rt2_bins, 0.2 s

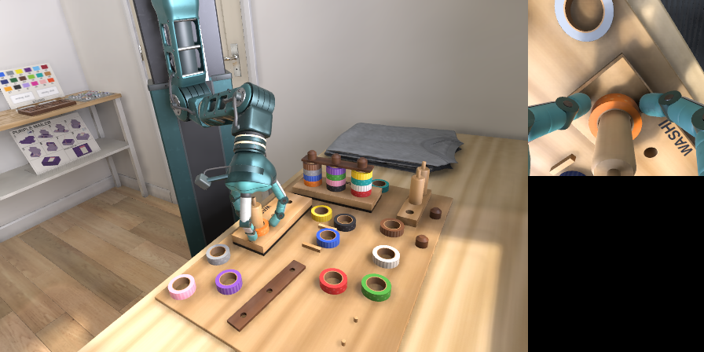R 347 49 47, 1 0 -100, -85 52 -1, 50, tips 0 -34 152, 28 16 152, -29 16 152. Base. Camera 893 -65 436, -87 22 -45, 29 95 -10

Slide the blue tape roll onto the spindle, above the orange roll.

0 128 128 128 128 128 128 165 128 128 128 128 128 128 128 128 128 128 128 128
